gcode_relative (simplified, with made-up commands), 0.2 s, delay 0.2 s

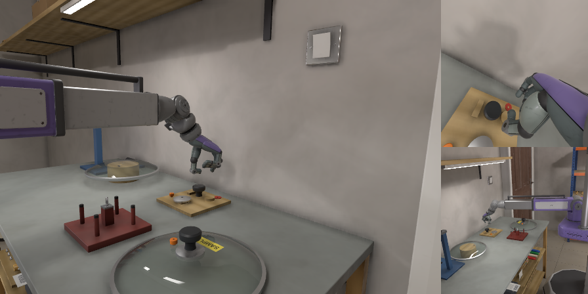R 818 220 87, -1 -1 -100, 99 -13 -1, 14, tips 18 25 105, 17 71 105, 6 36 87, -8 31 78, -18 32 70. Base. Camera 309 -472 309, 62 77 -15, 78 -63 2

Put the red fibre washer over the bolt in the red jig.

G91 G1 X10.5 Y0.0 Z-4.8 A0.0 B-0.1 C14.6 S13.9
